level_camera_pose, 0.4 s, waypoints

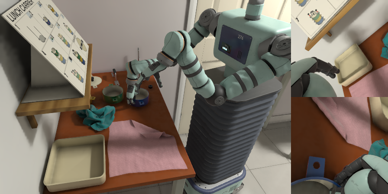R -61 718 929, 14 94 31, -40 34 -85, 0, tips 12 34 104, 17 46 105, 3 47 105. L 18 447 665, -1 100 -1, 92 1 39, 81, tips 13 10 103, 18 -89 104, 3 -90 105. Base. Camera 753, 1 59 80, 100 -1 0
R485680482514594531460534415000t500500500i500500500m500500500 L505612416499600499592501539081t500500500i500500500m500500500 B500500500

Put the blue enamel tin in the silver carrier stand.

R485678482514594531460535415000t502516493i499488496m500496498
